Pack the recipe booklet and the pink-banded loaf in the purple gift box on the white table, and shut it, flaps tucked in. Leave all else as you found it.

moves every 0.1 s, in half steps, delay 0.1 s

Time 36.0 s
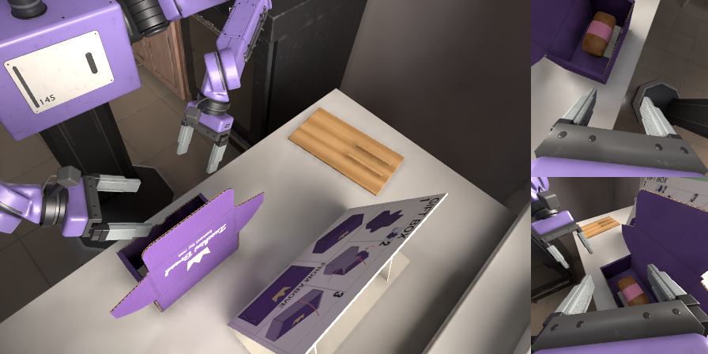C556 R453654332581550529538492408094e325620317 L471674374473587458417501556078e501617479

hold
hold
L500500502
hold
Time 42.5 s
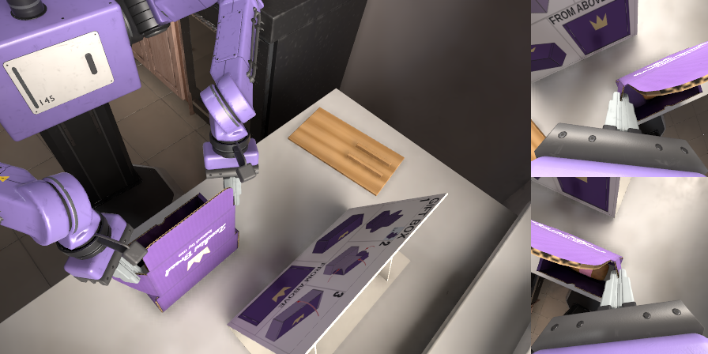C556 R453661303525596492474499404002e359600329 L494661342507596474403500477002e489600440

R503504524496578491500 L475504497491424494500
R498506527490566484500e492462532 L472506502483436489500
R491510526485550477500e478458531 L471510508476452485500e470464512
R485514528480534472500 L472514514472466481500e474464520
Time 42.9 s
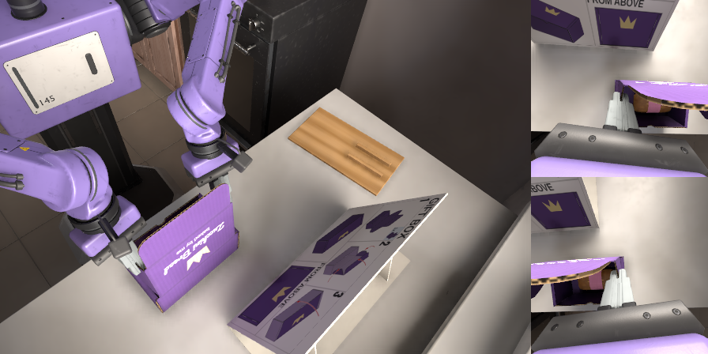C556 R453662307525594476434499425002e359594334 L489662342523594474423501437002e484594438

R483516526477520470500 L475516517471478478500e474466524
R480518523476510472500 L477520519472488475500
R480520523474506473500 L480522521472494475500
R482522520474502475500 L480524521474498475500
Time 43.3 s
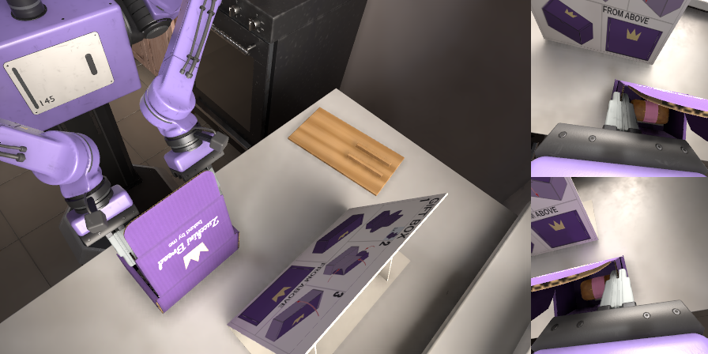C556 R450665311538583459425501434003e354586339 L485665345540583461431499427002e479588442

R482524520474502475500 L482526520474500475500
R481526518476500474500 L482528520474500475500
R481528518474500473500 L483530518474500475500
R485530515474500473500 L485530517472498475500
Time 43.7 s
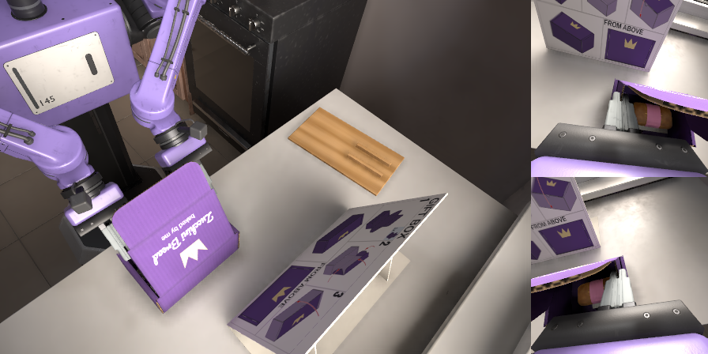C556 R447669315550568446425502434003e353581346 L482669348552568448431498428002e474584443

R486530513474500473500 L487532515472498475500
R488532513474500473500 L489532515472498475500
R490532510474502473500e556520496 L490534512472500473500
R492532510474502473500e573524505 L492534510472500473500
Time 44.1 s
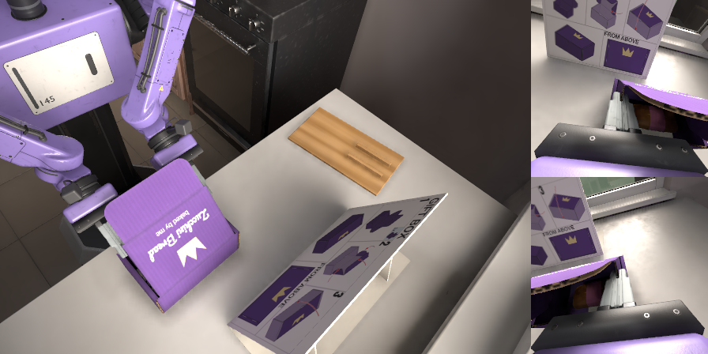C556 R445674317560549436426503433003e357583346 L479674351562549438431497428002e469583436

R493530508476502474500e578528512 L491532508474500475500
R495526507479500478500 L493528508477498480500
R497518505485500485500 L495520505485498487500
R499510504492500491500 L497512505
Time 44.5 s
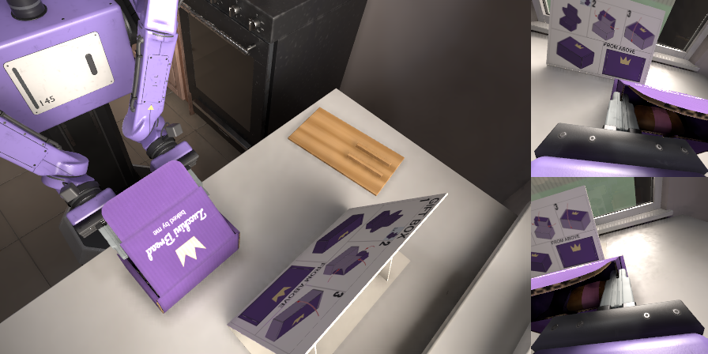C556 R443679319565529430426504433002e370587347 L478679352567529432430496429002e460587422

L498506502498500498500
hold
R500500500 L500502502500500500500
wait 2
R500500500500500500534 L500502500500500500528
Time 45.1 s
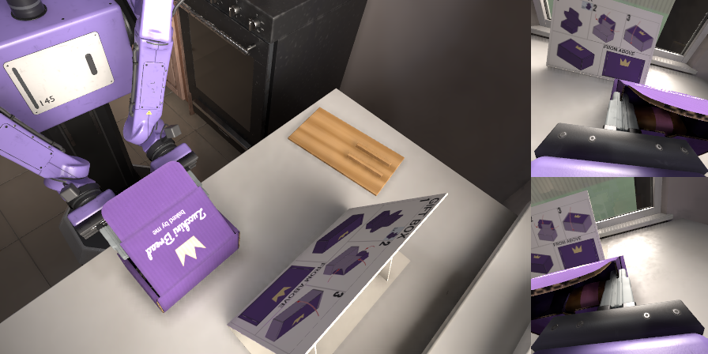C556 R443680319566526430426505432002e374589348 L478680352568526431430496429002e457589419

hold
hold
hold
R493496508 L492496510e493490504
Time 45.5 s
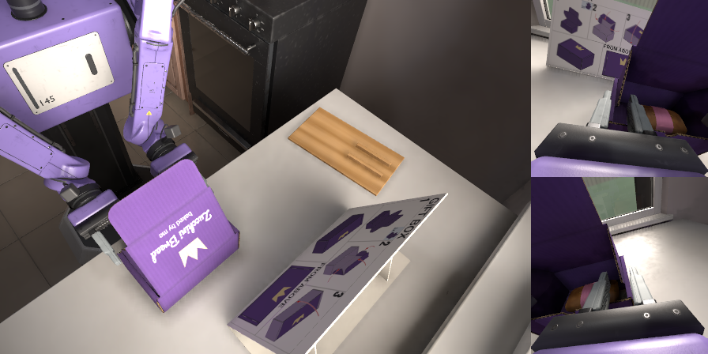C556 R443680319566525430426505432036e374589348 L478680352568526431430496429030e457589418

R480492521500500502500 L479488525502500502500e487482515
R468478523506494511500 L482478539514508509500e514460558
R462464516514486526500 L502468547535518519500e564444632
R466450503523478540500 L524466546553528528500e591444689
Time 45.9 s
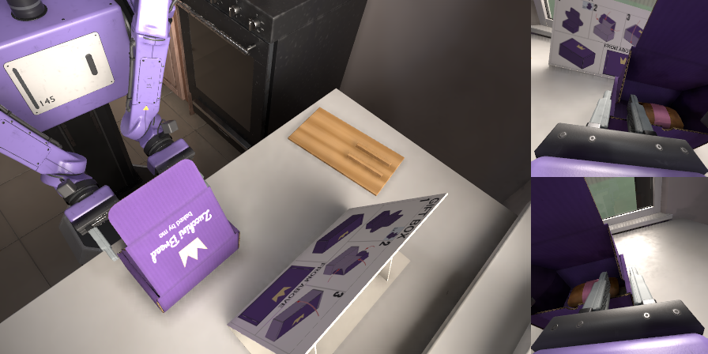C556 R441679321566528430427504432036e372587349 L475679356567529431429496430030e456586422

R474450493529472549500 L538468543560534534500e574458705
R481452490530470547500 L536472535554536536500
R488462490524476536500 L525474521539530529500e503482612
R490472492517482525500 L517482511526522519500e490488559
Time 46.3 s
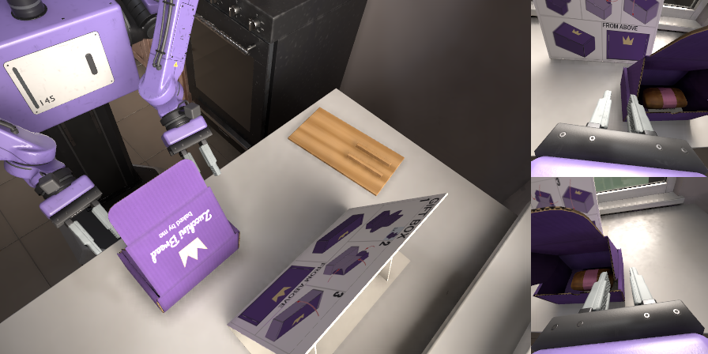C556 R435671321564554446437497422036e345577350 L481673364547561436418504443030e469578453

R492480493512488520500 L515486505521516512500e488492529
R492482491510490518500e498480549 L517490505520514510500e492496520
R494480493510490516500e486492519 L517488505519514510500e504502520
R494480493509490514500e471504490 L518488506519514510500e523514524
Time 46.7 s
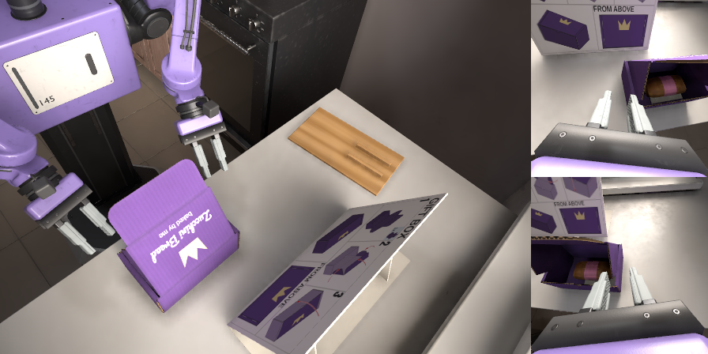C556 R434666319560567457446496416036e342572362 L484670365533574442411504455030e467576462

R496474493510486516500e451520451 L518488500520518510500e555534529
R495470495508478521500e426544411 L525488493523524512500e584556529
R493466497509472525500e420564392 L532490487525532511500e594572521
R491464496508468527500e432568402 L537490482525536511500e587576506
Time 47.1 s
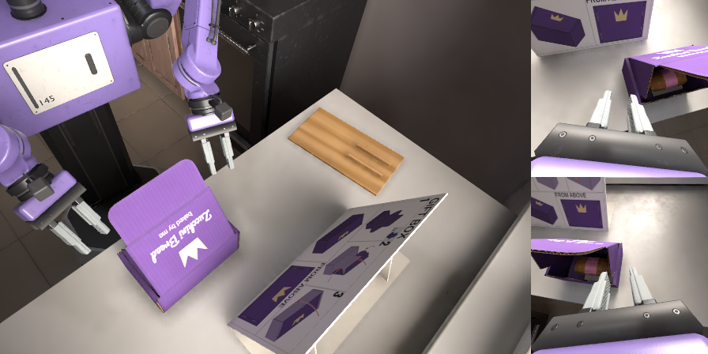C556 R433661318557575466453495412036e334575355 L488668365523582448407503464030e475581466

R493452497501458524500e449566421 L545492462522546510500
R496438503492444518500e455564434 L558492435516558507500
R504432509483436508500e457564444 L565498411509568504500
R509434512475432497500e462556455 L566502398502572502500
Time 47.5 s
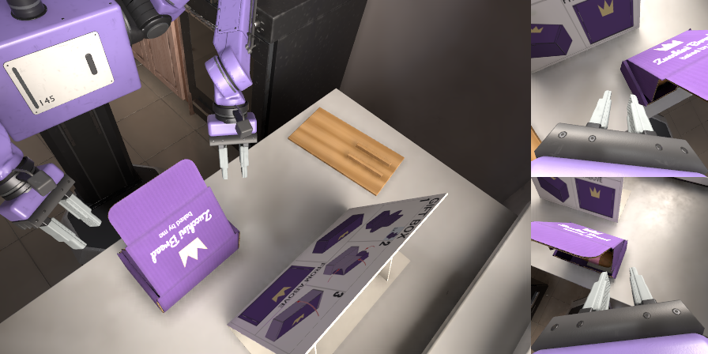C556 R432653318552583480477491403036e323586340 L495666359505590457400500490030e489593463

R516442519471434488500e469544470 L559508392500572500500
R522446528468434484500e477534478 L550512389498572498500
R533454540467436480500 L522526389496566499500
R543460550467436480500 L492540391494560499500
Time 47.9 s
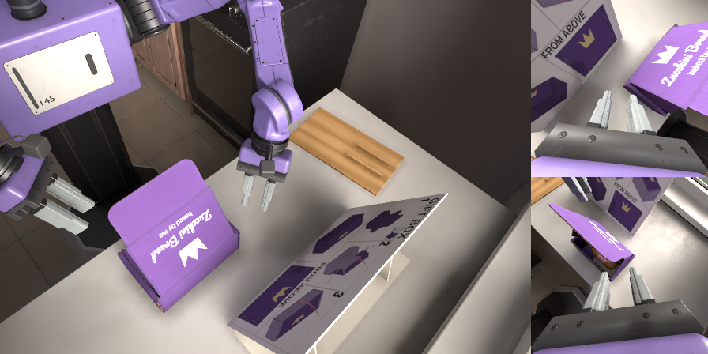C556 R434642321561578489516475404036e317595333 L506667341485591461406499533030e494606443

R558474563469438480500 L454556399494548501500
R569484573472442481500 L431562412494538501500
R576496578476450485500 L418564423494530501500
R574502579481458486500 L418562431494526501500
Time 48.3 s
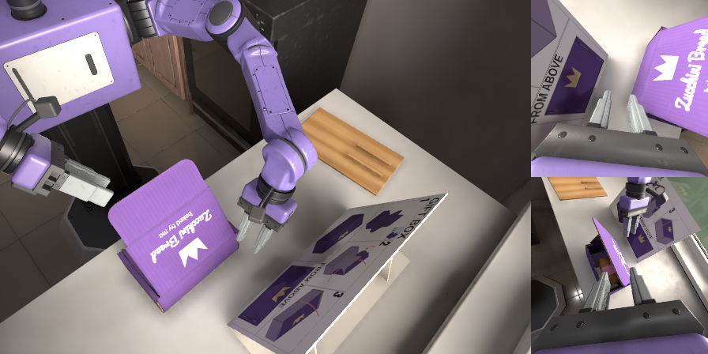C556 R444637331572570500545454423036e320598330 L501675323472590466421498561030e489620421

R561506565485470489500 L431552443494520499500
R544506546490478492500 L448538458496514499500
R524502526495488495500 L470520476498508498500
R511500512 L485510489
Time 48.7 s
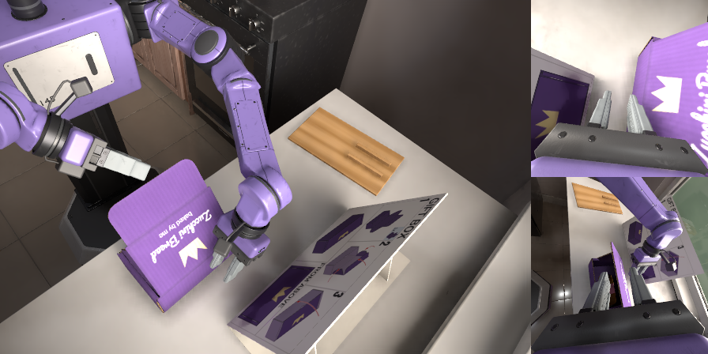C556 R455637343575565509556444439036e330597328 L489685313467588467429500571030e482628411

hold
hold
hold
R502518498498500498500 L494504499
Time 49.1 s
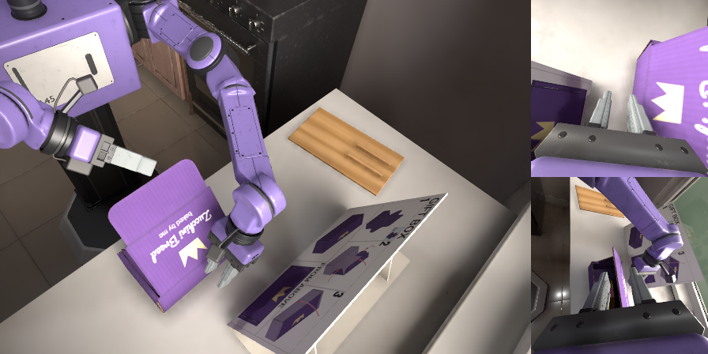C556 R456637344576565510557443441036e331597328 L487686312466588468431500572030e480630409

R505536495495498495500e504500499 L488508501
R514548487 L484512501
R519548482 L482512504
R521542481 L485510505
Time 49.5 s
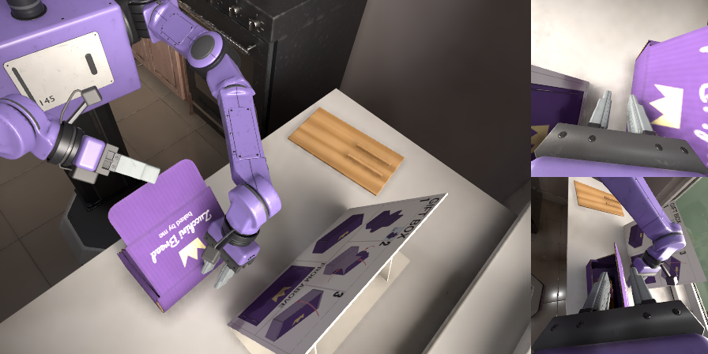C556 R458643343577563509556440443036e332597327 L485688312466588468431500572030e481629409

R517532484 L487508507
R510518490
hold
hold
